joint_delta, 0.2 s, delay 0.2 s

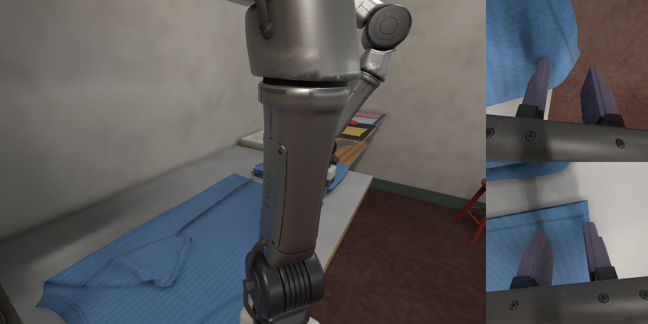R joints -57 9 -16 84 -18 -28 -57, -154 -213 841, 0 0 -100, -100 0 0, 34. L joints -60 10 -7 62 -23 -2 125, -283 295 828, 0 0 -100, -100 0 0, 35. Torso joints 683. Base. Camera -372 499 1232, 54 -75 -37, -81 -58 0

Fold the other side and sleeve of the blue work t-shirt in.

R514496500475498511502500 L528490508453497519491500 B500500500
